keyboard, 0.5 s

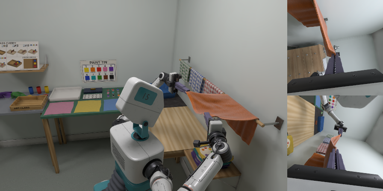R 325 510 833, 6 -1 100, -9 -100 0, 3. L 268 482 1059, 43 0 -90, -2 -100 -1, 3. Base. Camera 1024, 1 44 90, 100 -2 0

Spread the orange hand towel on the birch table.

R> a25 r83 s3 k1 q6 j12 x3 L> a33 r95 s3 k4 e4 j10
